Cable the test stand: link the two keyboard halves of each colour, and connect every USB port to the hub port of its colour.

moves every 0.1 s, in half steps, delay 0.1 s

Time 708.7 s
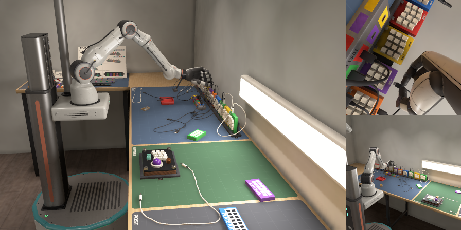C521 R565633743582521446555501584000t524552655i527577656m510565588r486562578l468560571e431541710

hold
hold
R500498498500488498500
R500498496498478496500
R499500494498482498500t504518488i501490495m500499501r500500501l501500501
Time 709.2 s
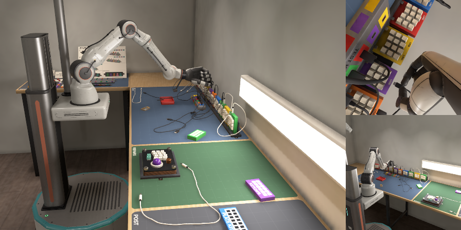C521 R565633743584520449552501586000t524552655i527577656m510565588r486562578l468560571e432541709

R500502498t505521486i502487493
R500502498t504517489i501490496r499500500l501500500
R498502498i501491497r500500499
hold
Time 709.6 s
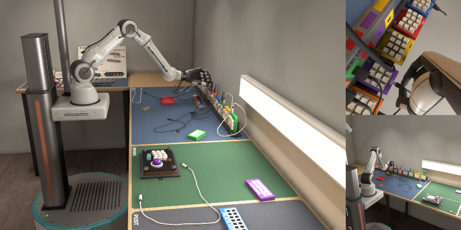C521 R565634743588519456545502589000t525552655i527577656m510564589r485561579l468560572e432540707

hold
R496498497
hold
R496498498
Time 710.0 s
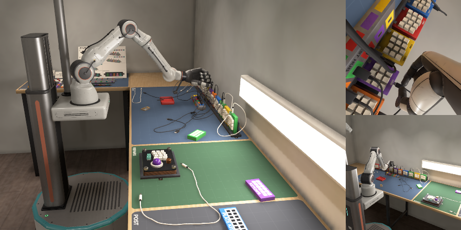C521 R565634743588519456545502589000t525552655i526577656m510564589r486561579l468559572e432540707

R496498498
R498500498
hold
R500502498
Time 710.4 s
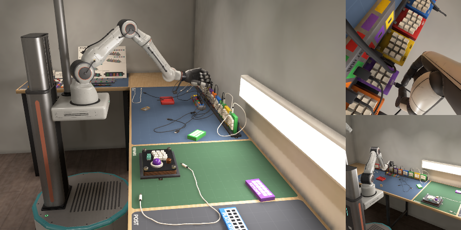C521 R565634743588519456545502589000t525552655i526578657m510564589r486561579l468559572e432540707

R500502498
R500504498t503518488i502489495
R500504496t504521486i503486493l501500501
R500506496t504524484i503484491
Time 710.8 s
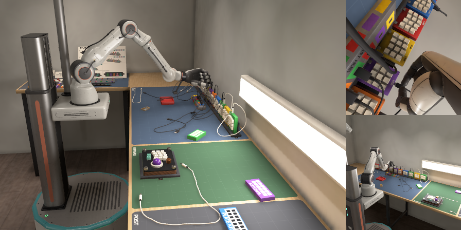C521 R565635743588519456545502589000t525552655i526578657m510564589r486561579l468559572e432541707

Rt505527482i504481489
R498508496t505529480i502477486
Rt506531478i502475484
Ri505476485
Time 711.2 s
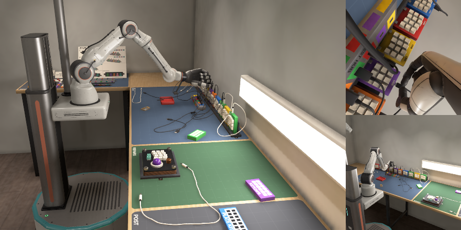C521 R565635743588519456545502589000t524553655i526577656m510564589r486561579l469559572e433541707

hold
R498504498
R498504498502500498500
hold
